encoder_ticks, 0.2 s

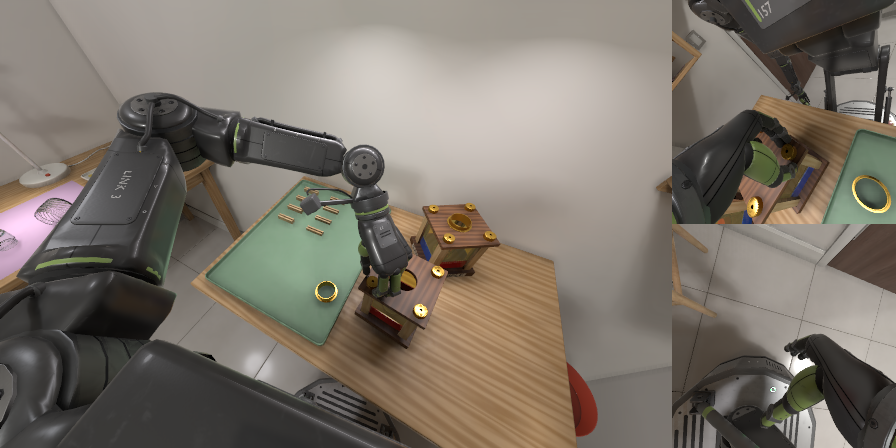R joints -36 14 -5 42 -94 8 -131, -63 -312 445, 37 52 -77, -38 -67 -64, 96, tips 15 -12 123, 21 106 124, 4 106 125, -13 107 122, -28 104 102. L joints 102 30 -105 108 132 -62 -70, 324 25 1016, -1 1 -100, 69 72 0, 31, tips 15 -24 124, 24 -70 125, 6 -70 125, -10 -40 66, -21 -39 59. Torso joints 455. Base. Head 19 48. Camera 95 25 1423, 63 22 -74, 32 -95 0
1644,2207,1992,2524,976,2141,555,96,15,-12,123,21,106,124,4,106,125,-13,107,122,-28,104,102,3206,2393,857,3278,3556,1337,1250,31,15,-24,124,24,-70,125,6,-70,125,-10,-40,66,-21,-39,59,455,0,0,2048,2262,2594

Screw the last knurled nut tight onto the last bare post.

1651,2200,2008,2510,1007,2147,506,96,15,-12,123,21,106,124,4,106,125,-13,107,122,-28,104,102,3266,2452,786,3382,3477,1526,1507,32,15,-23,124,24,-70,125,6,-70,125,-10,-40,66,-21,-39,58,458,0,0,2048,2262,2594
